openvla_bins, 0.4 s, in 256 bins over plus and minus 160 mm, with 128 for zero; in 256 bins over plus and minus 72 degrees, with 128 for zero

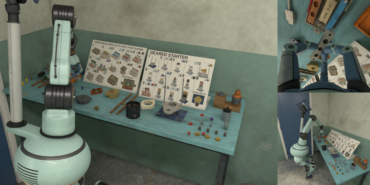R -411 -102 1728, 2 88 47, 43 -44 79, 12, tips 0 -25 134, 5 6 133, -7 6 133. Base. Camera 783, 1 -90 -44

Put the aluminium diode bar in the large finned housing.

83 143 170 128 127 128 0 128 128 128 128 128 128 128 128 128 128 128 128
